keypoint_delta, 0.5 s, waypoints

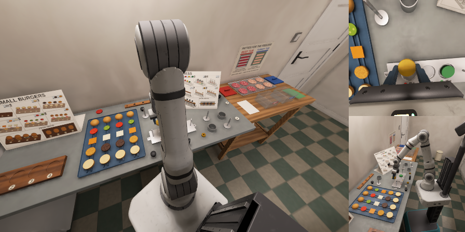R -102 595 504, -5 99 12, 94 1 34, 47. Base. Head -43 47. Camera 690, 0 73 68, 100 0 0

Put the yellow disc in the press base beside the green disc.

R589536477509501502494500496 B500500500
